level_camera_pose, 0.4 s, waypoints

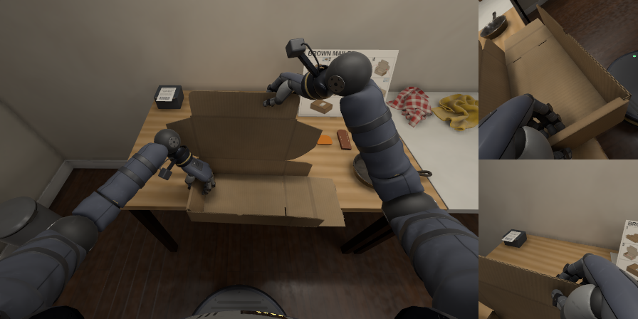R 73 342 453, -57 82 3, 4 -1 100, 0, tips 18 52 117, 21 63 125, 5 63 124, -12 62 121, -27 63 110. L -145 642 365, -20 97 -13, -98 -19 4, 24, tips 16 -28 123, 21 -65 124, 4 -68 124, -12 -67 121, -28 -67 109. Base. Head 0 52. Camera 1464, 0 79 62, 100 0 0
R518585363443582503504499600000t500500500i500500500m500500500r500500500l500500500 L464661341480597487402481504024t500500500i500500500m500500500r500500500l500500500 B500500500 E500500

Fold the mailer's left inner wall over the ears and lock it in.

R518586363443582502504500600000t502523485i499484494m500486494r500495498l501499500 L463662341480597487402480504007t503467487i499512497m500508497r500502499 E499500
